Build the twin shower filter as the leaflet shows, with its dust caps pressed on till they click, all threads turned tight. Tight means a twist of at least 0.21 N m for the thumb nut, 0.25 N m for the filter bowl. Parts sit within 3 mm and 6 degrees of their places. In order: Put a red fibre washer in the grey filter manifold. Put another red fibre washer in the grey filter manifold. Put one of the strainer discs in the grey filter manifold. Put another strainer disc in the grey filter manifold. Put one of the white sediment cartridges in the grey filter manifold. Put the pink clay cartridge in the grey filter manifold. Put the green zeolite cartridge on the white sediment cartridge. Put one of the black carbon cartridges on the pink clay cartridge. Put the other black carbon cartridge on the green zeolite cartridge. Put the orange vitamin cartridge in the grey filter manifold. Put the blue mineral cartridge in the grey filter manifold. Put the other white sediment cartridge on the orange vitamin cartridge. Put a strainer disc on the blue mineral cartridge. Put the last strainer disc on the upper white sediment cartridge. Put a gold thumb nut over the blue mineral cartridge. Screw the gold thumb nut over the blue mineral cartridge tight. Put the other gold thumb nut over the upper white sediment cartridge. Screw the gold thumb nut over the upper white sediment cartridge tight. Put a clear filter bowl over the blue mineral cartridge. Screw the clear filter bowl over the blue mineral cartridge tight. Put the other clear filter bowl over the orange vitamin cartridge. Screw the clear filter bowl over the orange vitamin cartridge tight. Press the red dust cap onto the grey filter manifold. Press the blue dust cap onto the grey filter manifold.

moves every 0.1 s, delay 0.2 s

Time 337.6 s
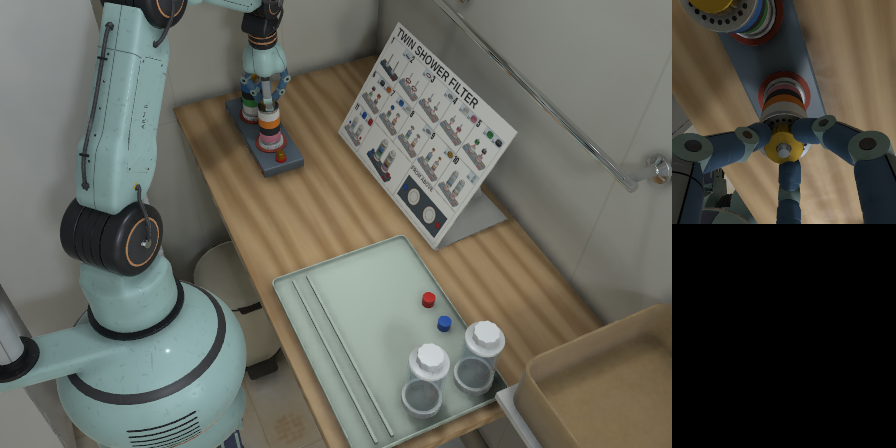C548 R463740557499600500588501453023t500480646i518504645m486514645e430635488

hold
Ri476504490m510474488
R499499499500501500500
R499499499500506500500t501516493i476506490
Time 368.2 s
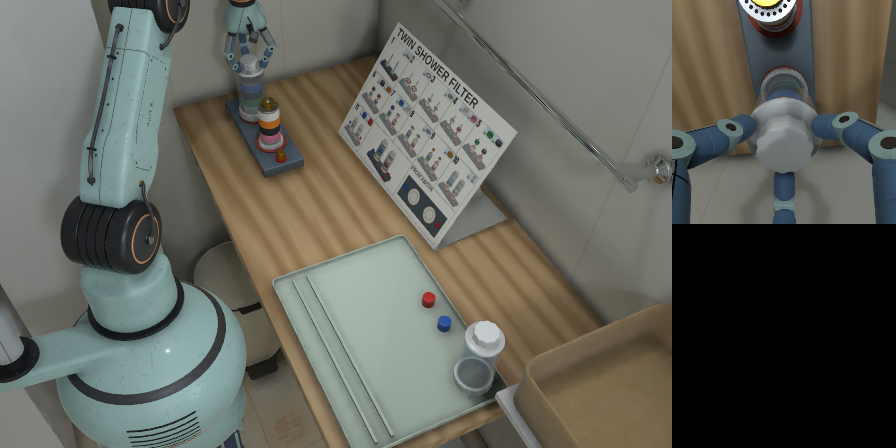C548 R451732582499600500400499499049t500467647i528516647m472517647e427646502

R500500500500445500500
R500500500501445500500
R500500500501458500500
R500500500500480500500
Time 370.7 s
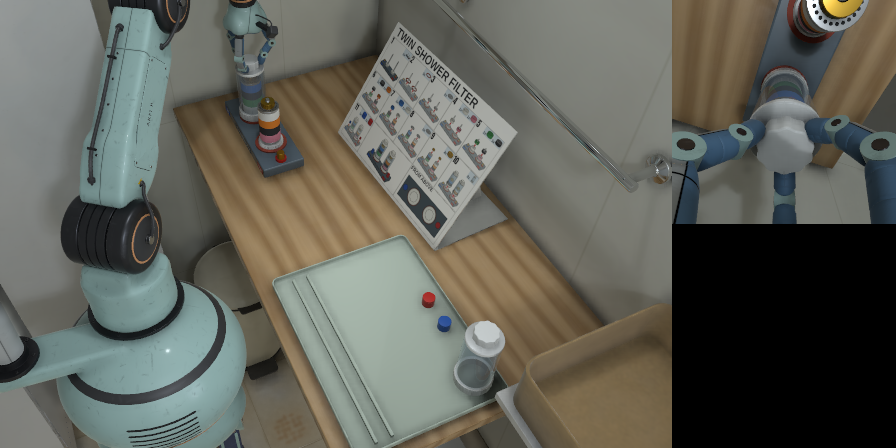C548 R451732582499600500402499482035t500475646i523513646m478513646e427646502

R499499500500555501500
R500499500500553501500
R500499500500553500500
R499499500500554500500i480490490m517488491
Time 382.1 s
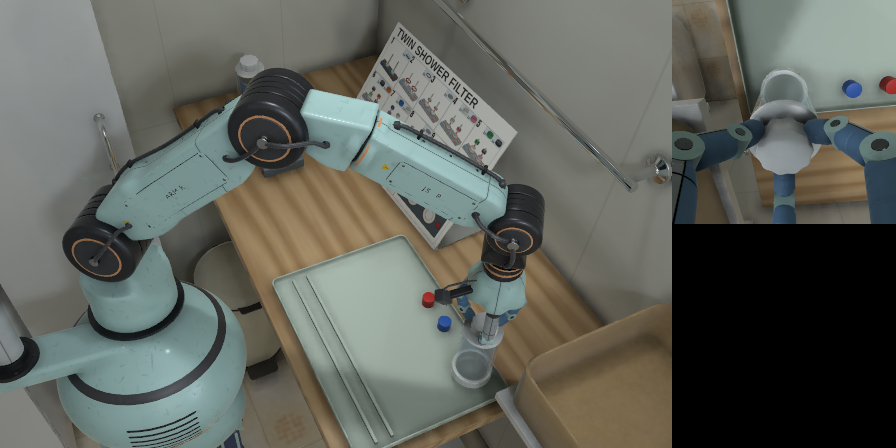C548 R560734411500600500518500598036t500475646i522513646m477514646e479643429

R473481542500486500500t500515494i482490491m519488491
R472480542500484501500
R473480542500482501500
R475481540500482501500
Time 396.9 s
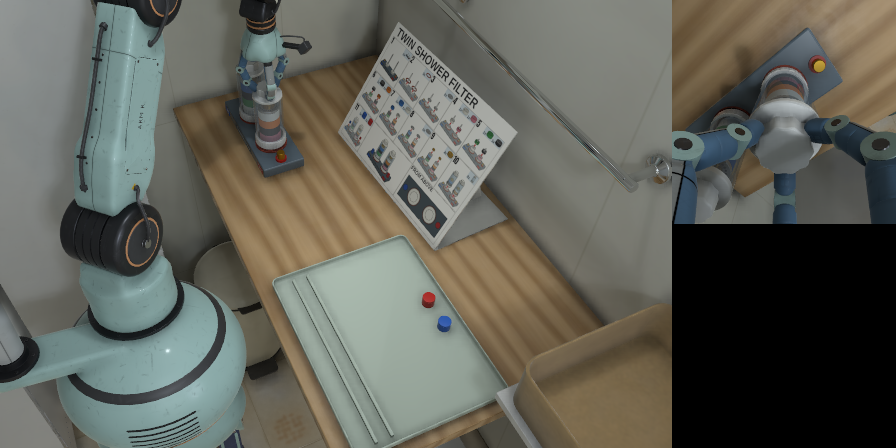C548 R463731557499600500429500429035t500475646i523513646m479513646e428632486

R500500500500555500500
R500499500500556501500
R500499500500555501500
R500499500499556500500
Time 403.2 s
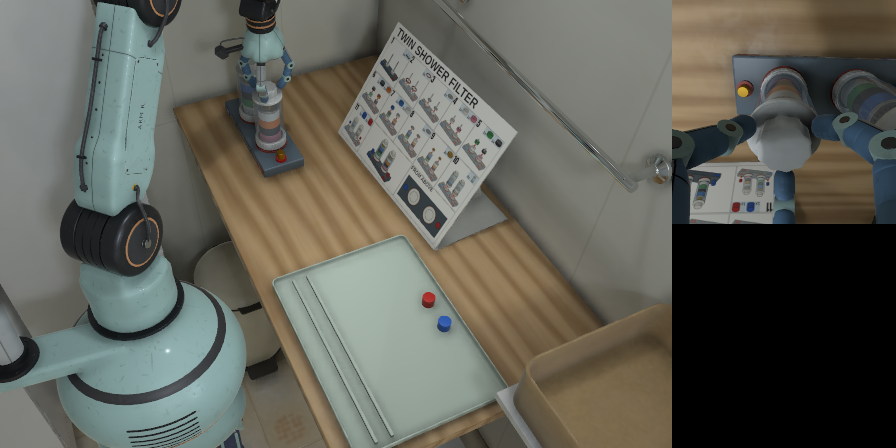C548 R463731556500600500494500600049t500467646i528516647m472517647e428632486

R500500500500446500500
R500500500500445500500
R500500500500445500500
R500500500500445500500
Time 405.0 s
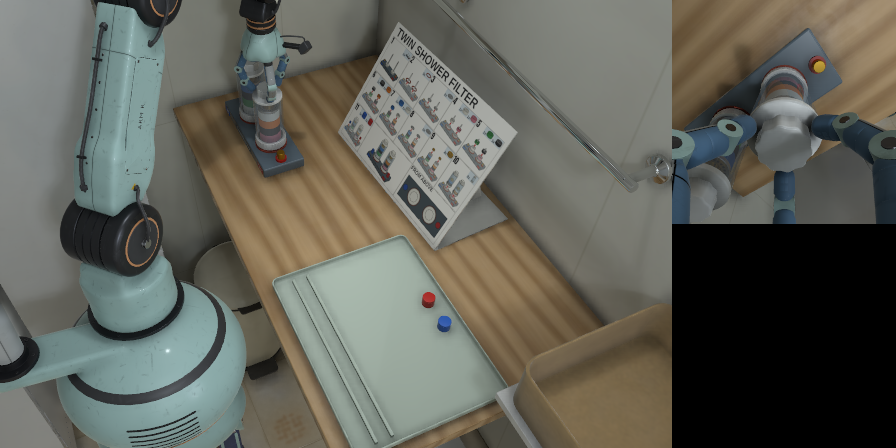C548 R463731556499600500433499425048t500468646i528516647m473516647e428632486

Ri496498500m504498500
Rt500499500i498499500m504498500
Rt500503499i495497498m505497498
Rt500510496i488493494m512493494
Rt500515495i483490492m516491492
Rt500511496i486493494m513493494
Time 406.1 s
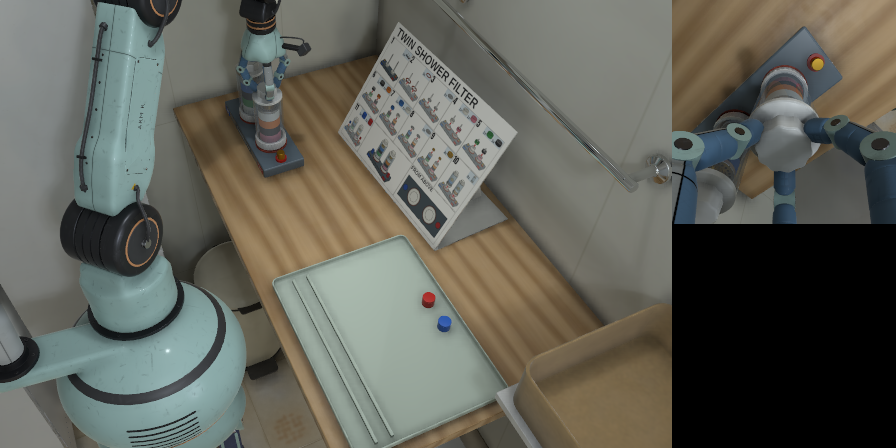C548 R463731557499600500423500436035t500474646i523513646m478513646e428632486

R500500500500555500500t500513494i483491492m516490492
R500500500499554501500t500515494i481490491m517489491
R500499500500554501500
R500499500500554500500
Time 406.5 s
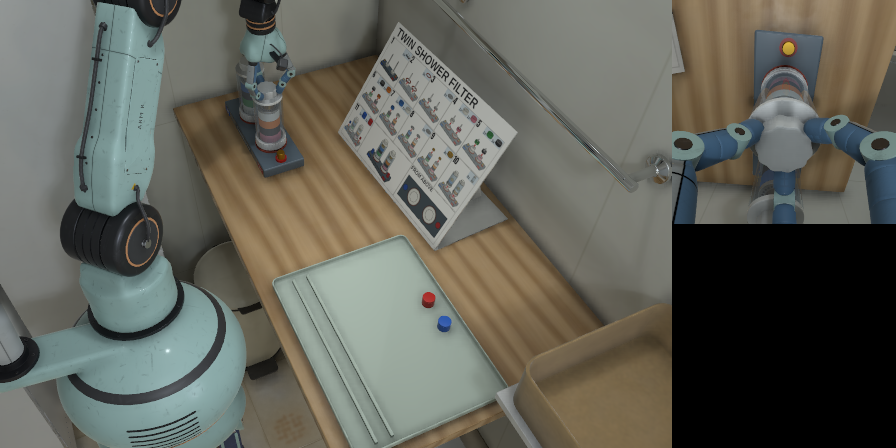C548 R463731557500600500400500510035t500474646i523512646m478513646e428632485

R500499500500553500500
R500499500500553500500
R500499500500553500500
R499499500500554500500
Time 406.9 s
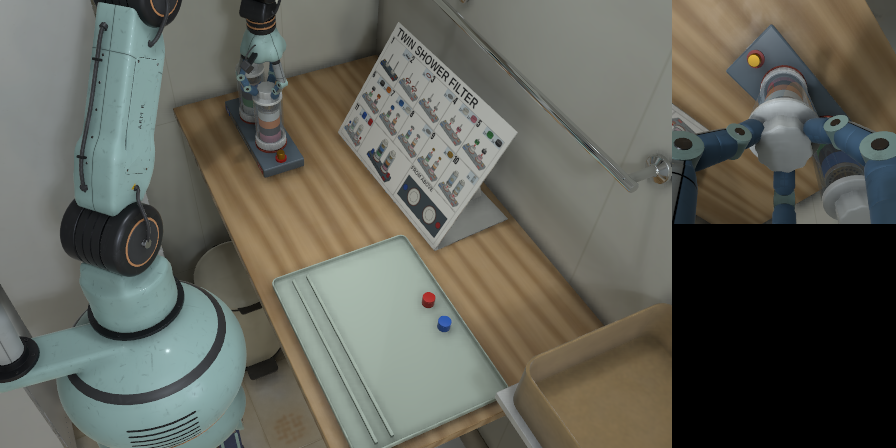C548 R463732557500600500439500579035t500474646i523512646m478513646e428632486

R499499500500555501500
R500499500500554501500
R500499500500553500500
R500499500500553500500
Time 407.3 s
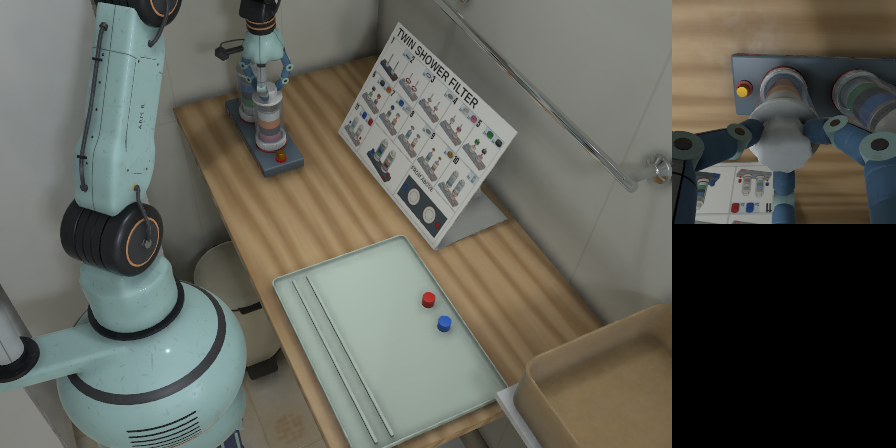C548 R463732556499600500515500599035t500474646i522512646m478513646e428632486

R500499500500554500500
R500499500500555500500
R499498500500554500500
R499498500500552500500
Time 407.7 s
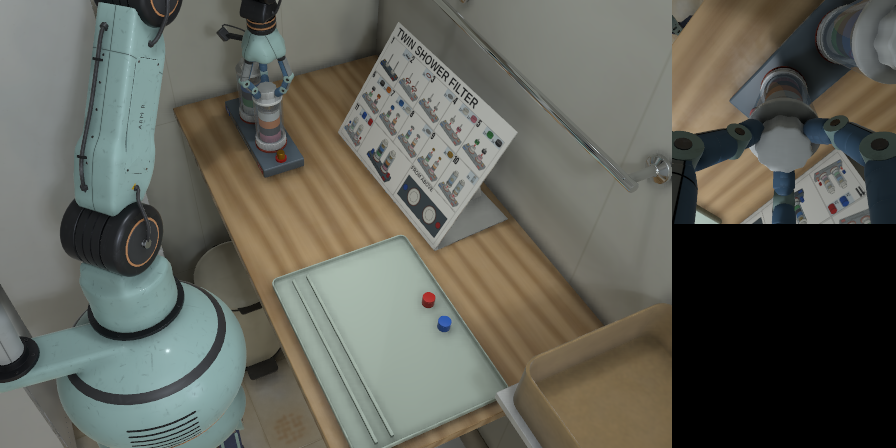C548 R463732556499600500582501558035t500474646i522512646m478513646e428633486

R500498500500544500500
R500498500500534500500
R500498500500528500500
R500498500500528500500m517488491
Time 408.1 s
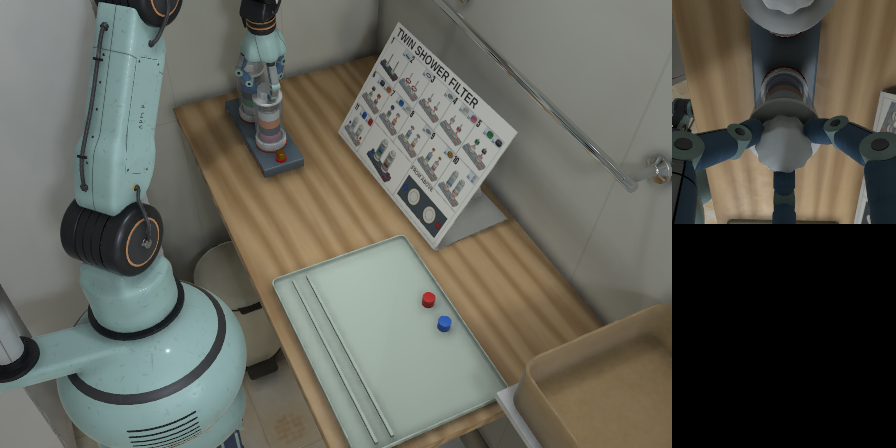C548 R463732556499600500599501487035t500474646i522513646m478513646e428633486

R500498500500528500500
R500498500500527500500
R500498500500527500500
R500498500500527500500
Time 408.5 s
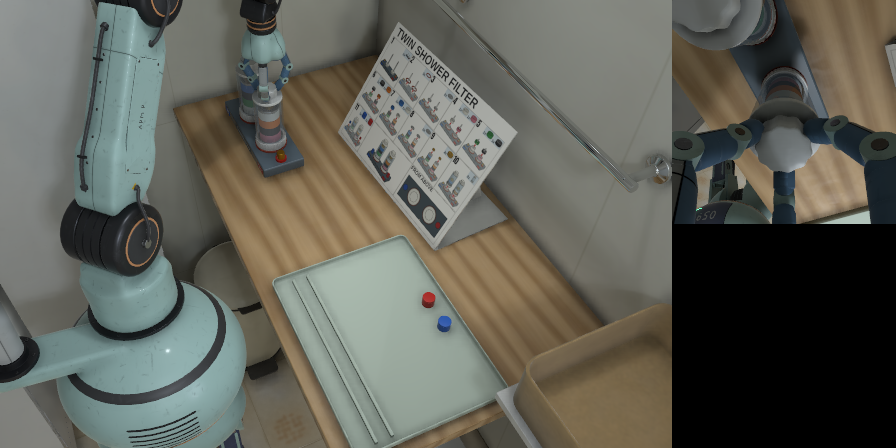C548 R463732556499600499585501447035t500474646i522512646m478513646e428633486

R500498501500528500500
R500498501500527500500i478494491m514484491
R500498501500517500500i477496491m512481491
R500498500i477499491m511478491
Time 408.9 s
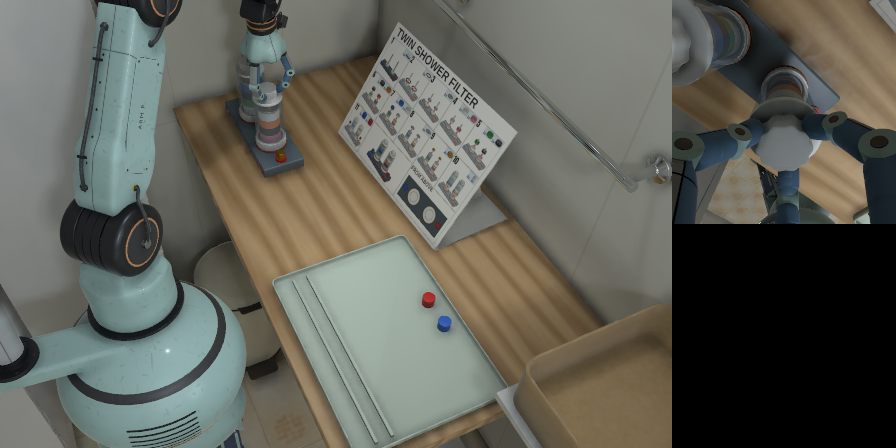C548 R463732556499600500552500415035t500475646i525508646m482517646e428633486

hold
Ri476501491m510476490
Rt500511496i483497494m510483493
Rt500504499i494500499m503494499
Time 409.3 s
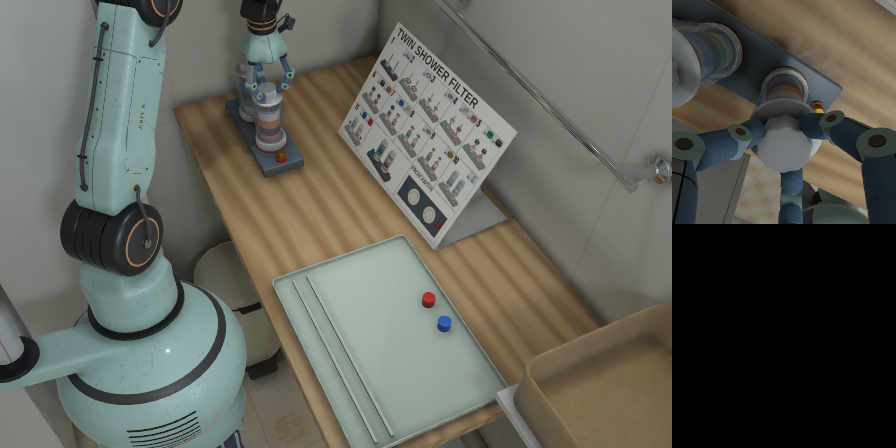C548 R463732557499600500545500411035t500475646i524507646m482518646e429633486

Rt500499500i501500500m499501500
Rt500497500i502502500m497501500
Rt500495500i504503500m495502500
Rt500493500i505507500m492500500
Rt500495500i503507500m492498500
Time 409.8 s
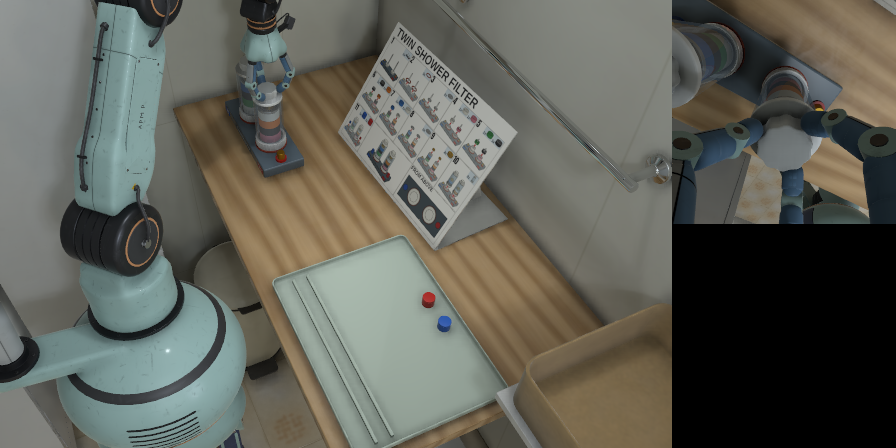C548 R463731557499600500544500410041t500472646i527509646m479520646e428633486

Ri501506500
R500500500m497498500
R500494500m499499500
R501488498
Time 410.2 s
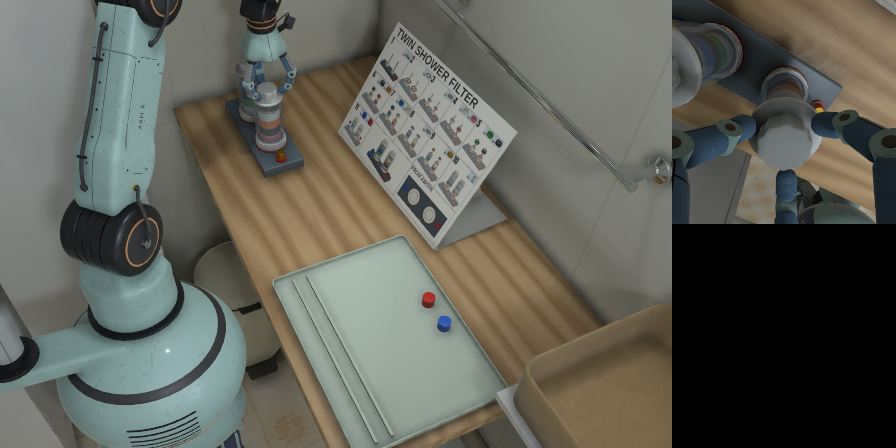C548 R463731557499600500544500410051t500467646i530515647m472518646e428633486

R506485491500499499500
R513485483500495500500m500499500
R521484473500487500500
R527482464500478500500
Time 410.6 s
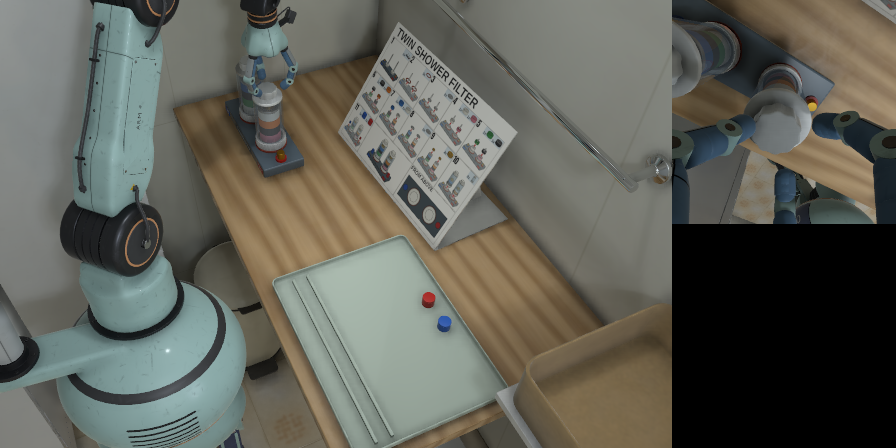C548 R465726554499600500545500411051t500467646i529516647m471518646e428631483

R528485461499473500500
R528489462499471500500
R526494466500472500500
R525498466500471499500
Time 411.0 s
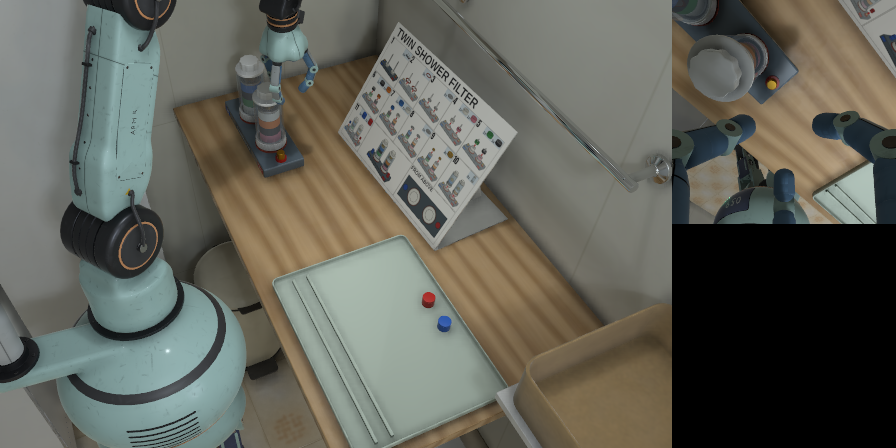C548 R478719537499600500576501435051t500467646i529516647m471517646e429625473

R524502468499471499500
R523504469499471500500
R522507471499471500500
R522509472499471499500
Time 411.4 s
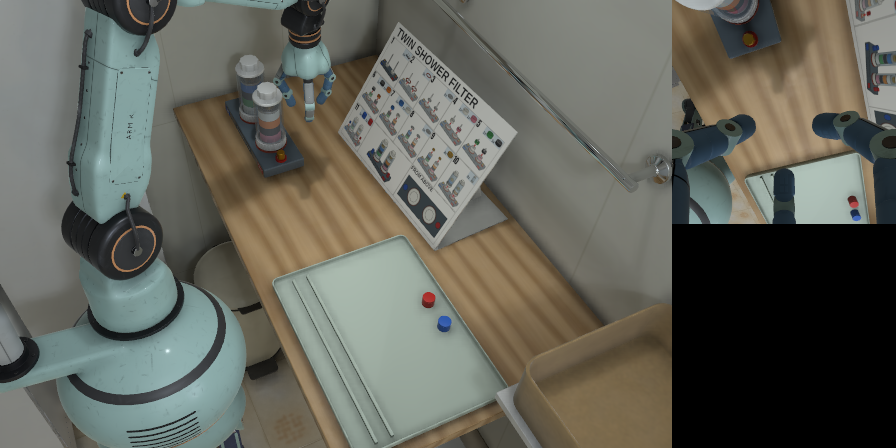C548 R488719525499600500595501468051t500467646i529516647m471517646e430624468

R521512472499471499500
R519513473500471500500
R519514474500471500500
R519514475500471499500
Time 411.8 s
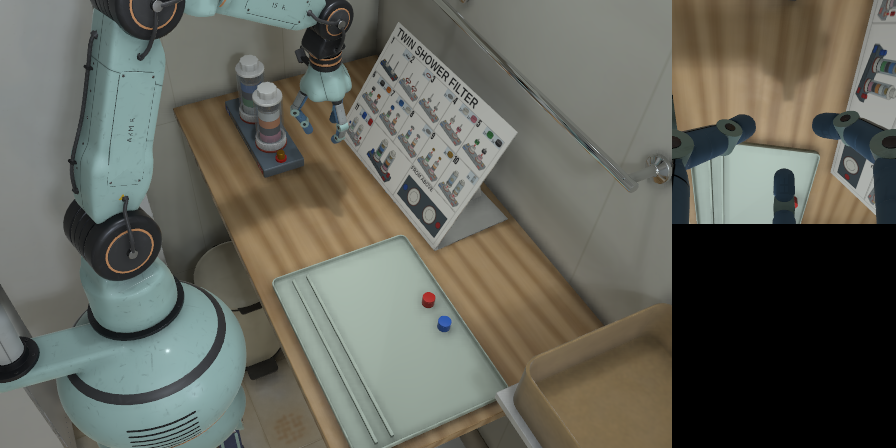C548 R497723512500600500599500511051t500467646i529516647m471517646e434623466

R518515475499471500500
R518516476499471500500
R517517476500471500500
R517517476500471499500
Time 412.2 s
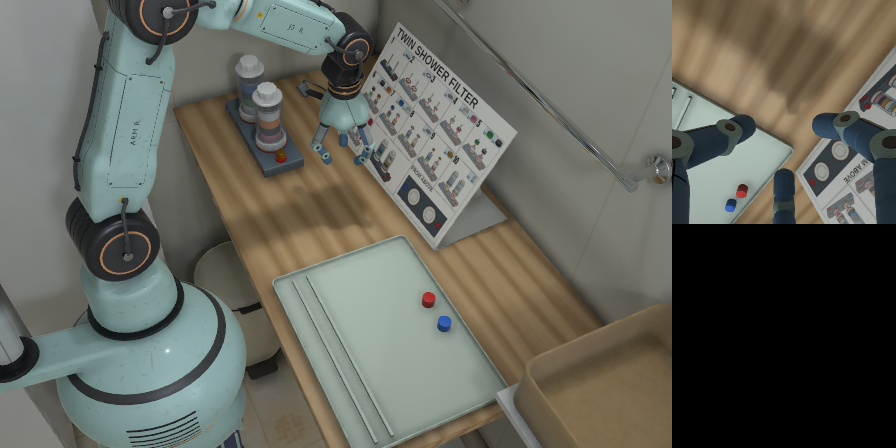C548 R506731500500600500582501557051t500467646i529516647m471517646e440625464

R518516476500471499500
R518517475499471500500
R519517475499471500500
R519517475500471499500
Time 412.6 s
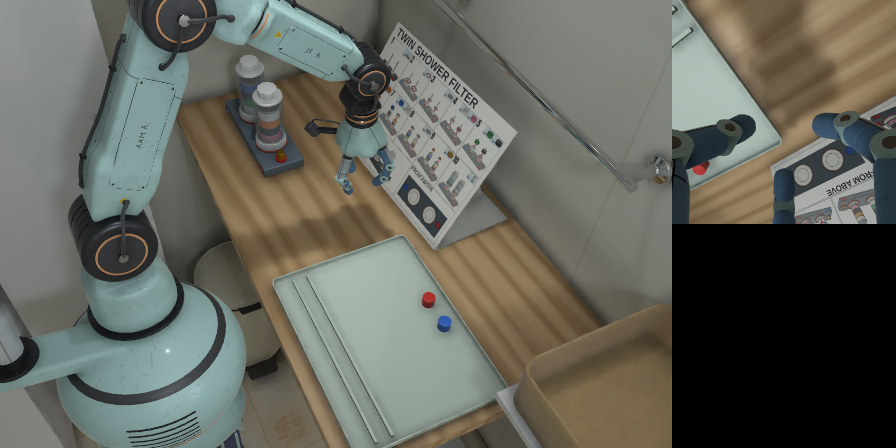C548 R513737491500600500555500583051t500467646i529516647m471517646e445626463

R519517475500471499500
R519518473499471500500
R520519472499471500500
R521519472500471500500
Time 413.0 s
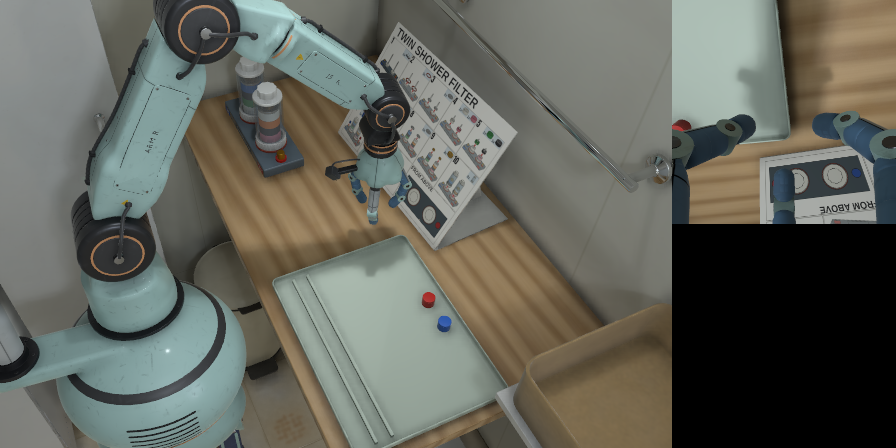C548 R522745480500600500514500599051t500467646i529516647m471517646e453629461

R522519470500471499500
R523519468500471499500
R525520465499471500500
R526521464499472500500
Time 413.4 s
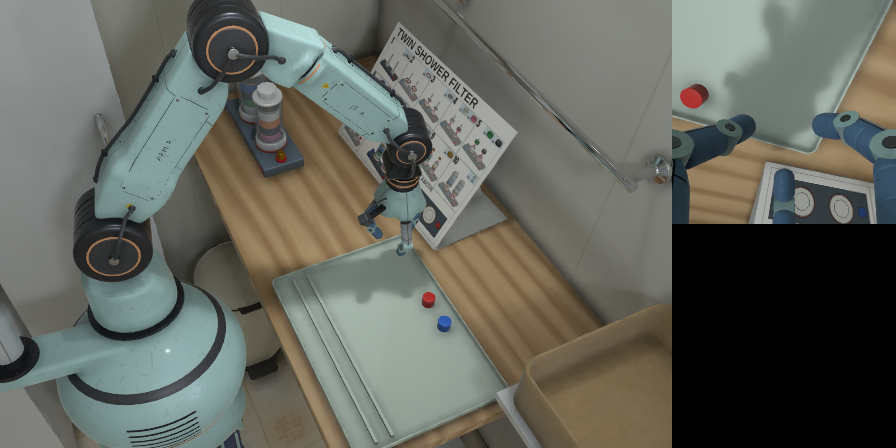C548 R532754465500600501466499594051t500467646i529516647m471517646e466636457

R524519467500476499500
R521516471500482499500
R515513478499490499500
R510509486
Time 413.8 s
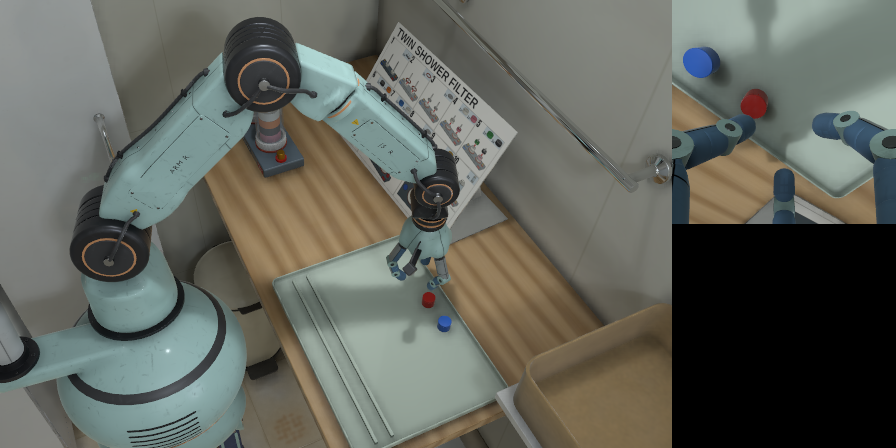C548 R542762453500600501437499578051t500467646i529516647m471517646e475641451

R505504494
hold
hold
R500500500
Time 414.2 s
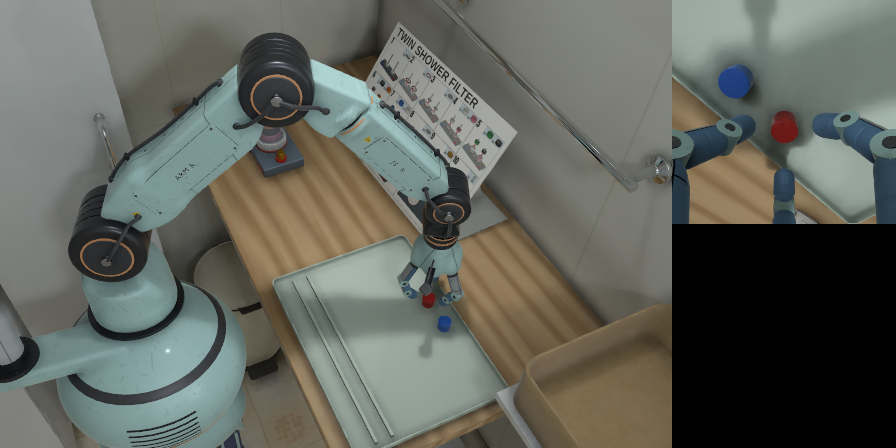C548 R546765447500600500433500574051t500467646i529516647m471517646e480645448

hold
R500501500
R500502500
hold
hold
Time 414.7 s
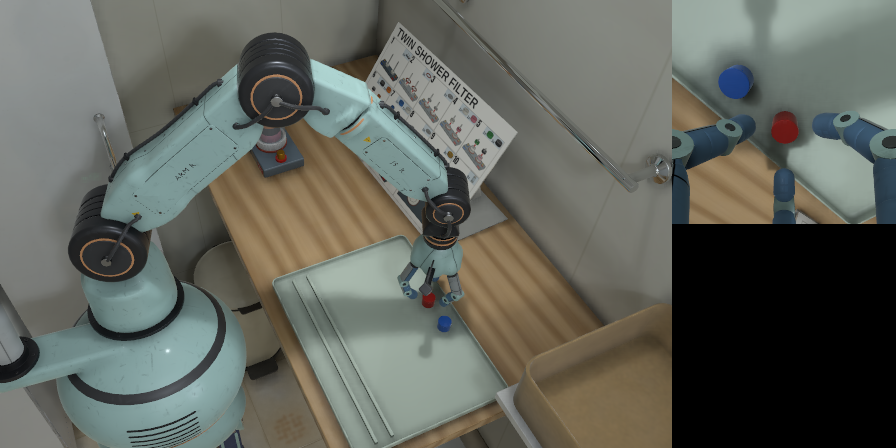C548 R546765447500600500433500574051t500467646i529516647m471517646e480645448

hold
R500507501t500505500i495498500m504498500
R500514501
R500516500m504498500
R500514500t500501500i499500500m500499500
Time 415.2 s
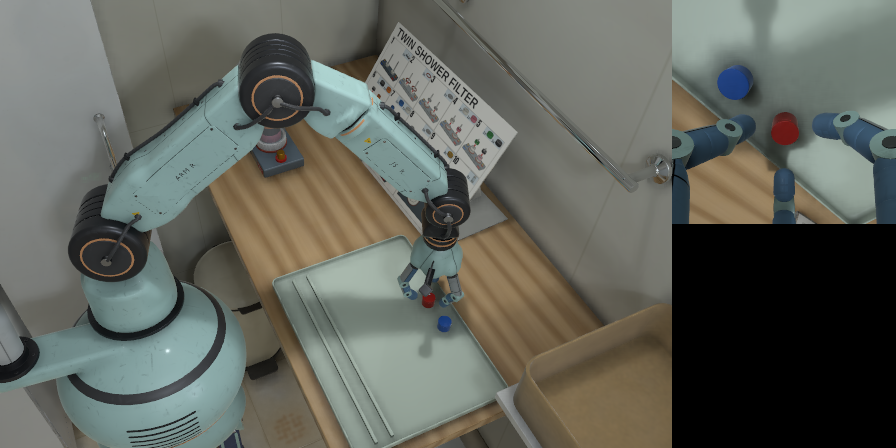C548 R546768447500600500433500574047t500469646i528515647m473516646e481647449

R500508500t500508497i490494496m510494496
Rt500502500i498499500m502499500
Rt500508497i489494496m510494496
Rt500497502i502502502m497502502
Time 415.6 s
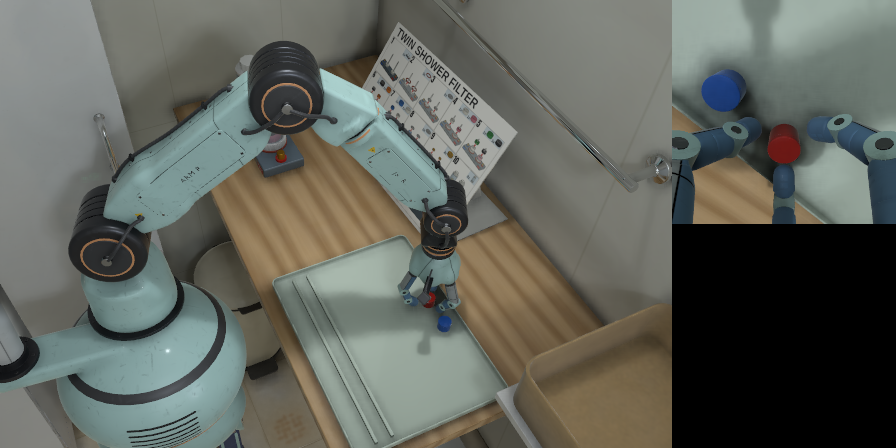C548 R546772448500600500433500574039t500473646i524514646m476514646e483649449

Rt500502501i498499501m501499501
Ri500500502m500500502
Rt500503501i498498501m502499501
Rt500504500i497498500m503498500
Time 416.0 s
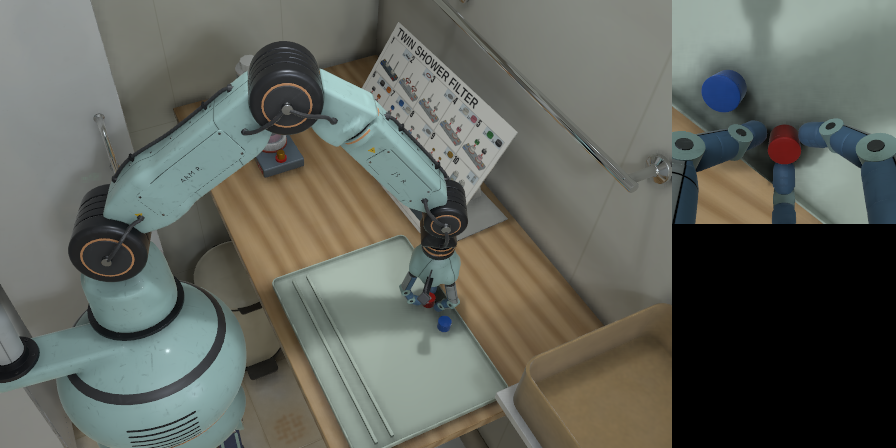C548 R546772447500600500433500574031t500476646i519511646m480512645e483649449

Rt500504500i496498500m503498500
Rt500505500i496498500m504498500
Rt500505500i496498500
Rt500501499i498499499m501499499
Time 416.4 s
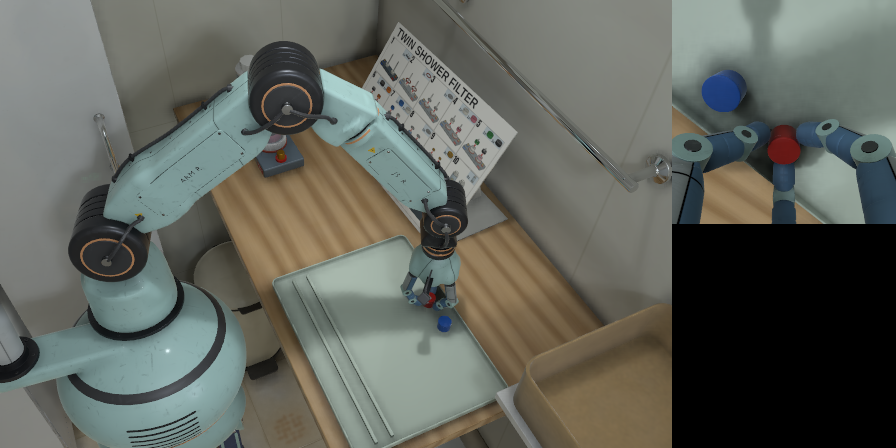C548 R546772447500600500433500574023t500480646i516509647m482510646e483649449

Rt500503498i494497497m505497497
Rt500505497i491495495m508495496
hold
Ri493496497
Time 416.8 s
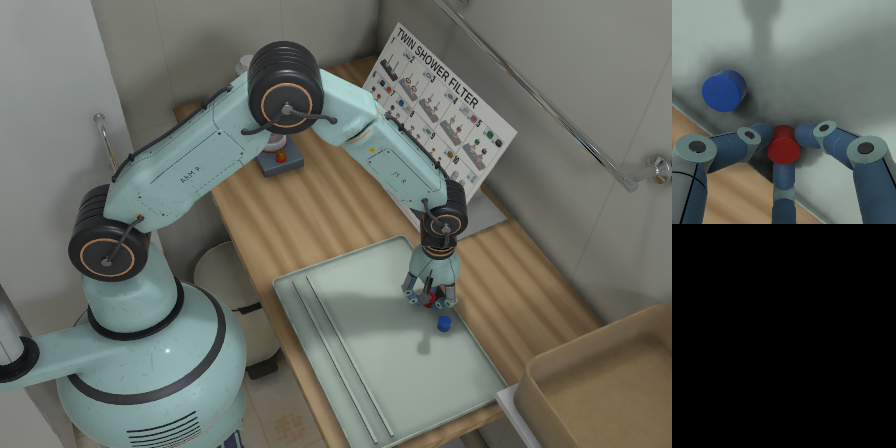C548 R546772447500600500433500574021t500481646i515509647m483510646e483649449

Ri493496497
Rm507497497
hold
R500499500
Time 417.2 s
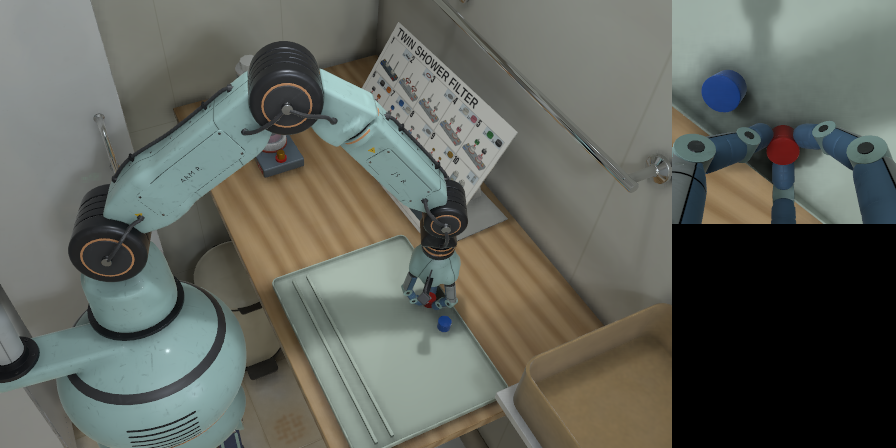C548 R546772447500600500433500574020t500482646i515509646m484509646e483649449

R500494500
R498489502
R492489510501504500500
R486491519501510500500
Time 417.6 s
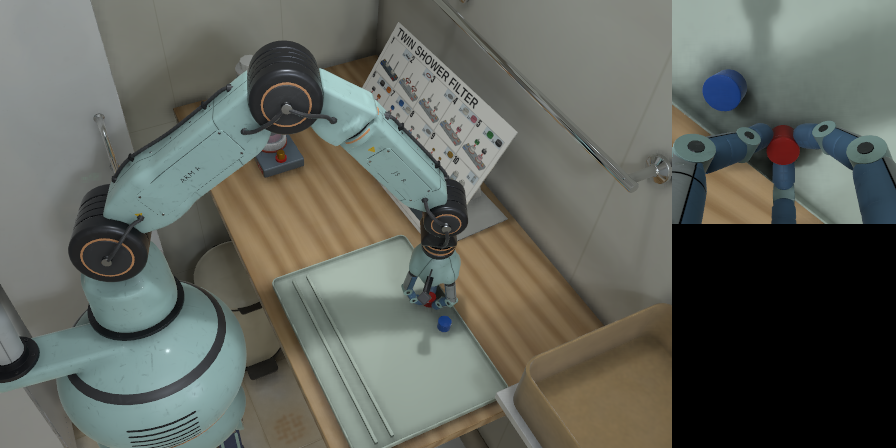C548 R546771447500600500433500574020t500482646i515508646m484509646e483649449

R479493527500520500500
R476493532500529499500
R476494532500534499500
R477494530500535499500
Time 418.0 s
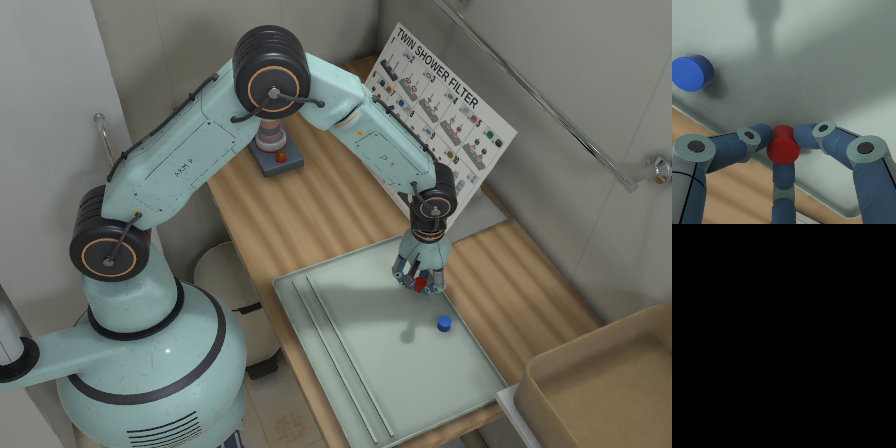C548 R540767455501600500446500584020t500482646i515508646m484509646e477644453

R478495527500536499500
R480495526499536499500
R481496525499536499500
R481496525499536499500
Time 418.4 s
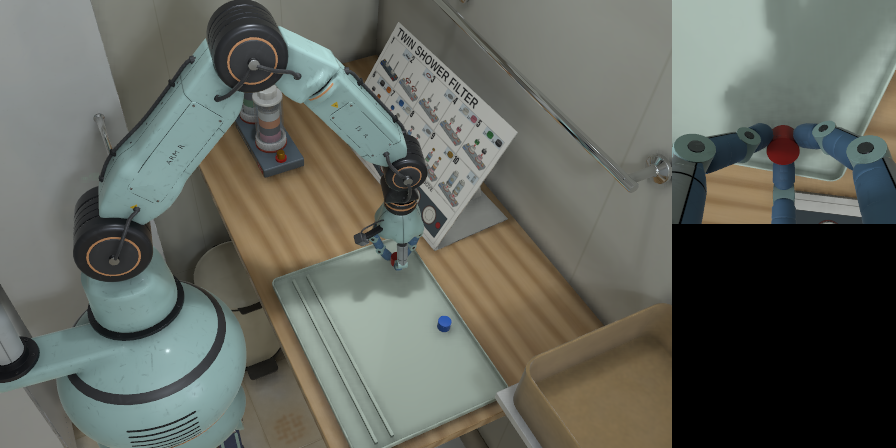C548 R530765468503600499496502600020t500482646i515508646m484509646e469639460

R482496524499536499500
R482496523499535500500
R483496522500535500500
R484497522499536500500
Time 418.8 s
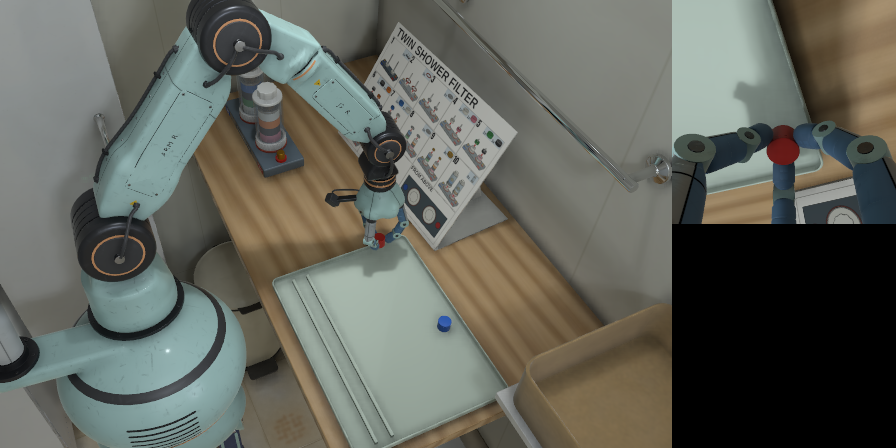C548 R520763480503600494554504584020t500482646i515508646m484509646e461636467

R483497522499536500500
R483497522499536500500
R483497521499536501500
R484497521499535501500
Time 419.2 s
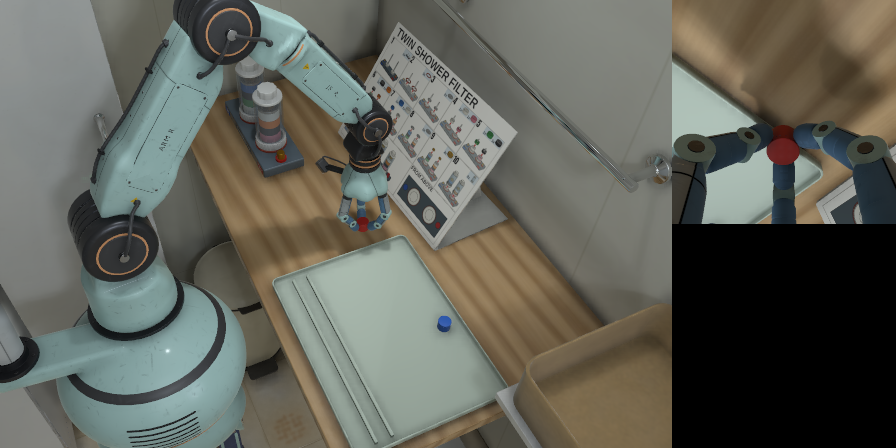C548 R514761488500600492586504551020t500482646i515508646m484509646e458636471

R484497521499535501500
R484496522499535501500
R484496522500536501500
R483497521500536501500
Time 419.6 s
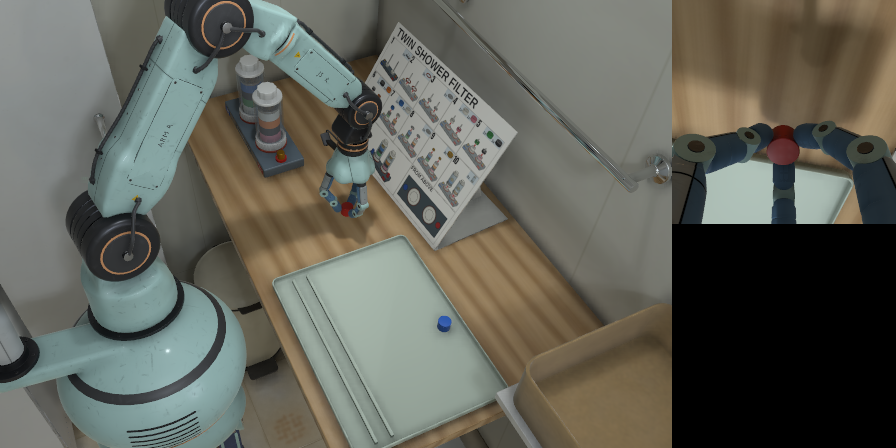C548 R505760498494599491600506493020t500482646i515508646m484509646e454636475

R483497522500536502500
R483497522500535502500
R483497522500535502500
R482497522500536502500
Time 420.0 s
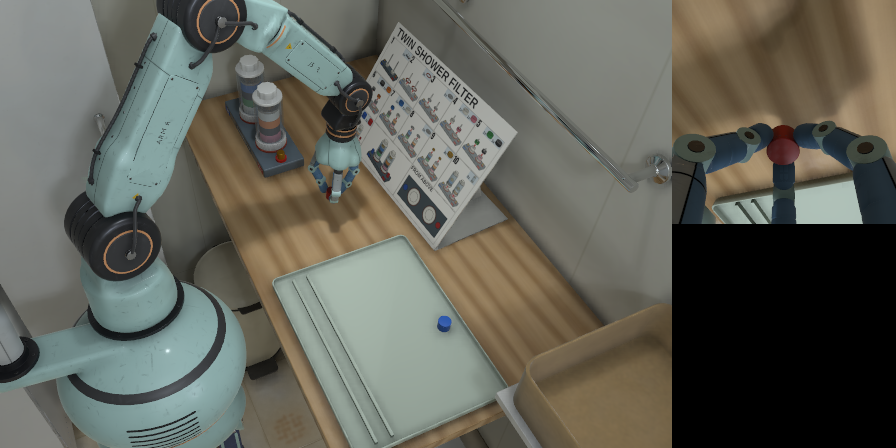C548 R498758507489599494585507448020t500482646i515508646m484509646e452636477

R481497524500536502500i493496496m506495497
R481496524501536502500
R480496525501536502500
R479497526501536501500
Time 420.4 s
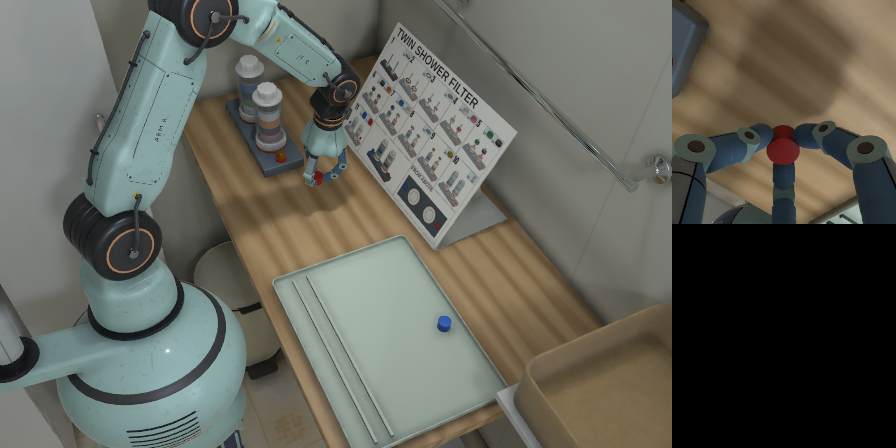C548 R490757517485599501547508412020t500482646i515508646m484509646e449635479

R477497528501535501500
R476496530502534502500
R476497529502531502500
R478497527501526501500t500506497i494496497m507497497
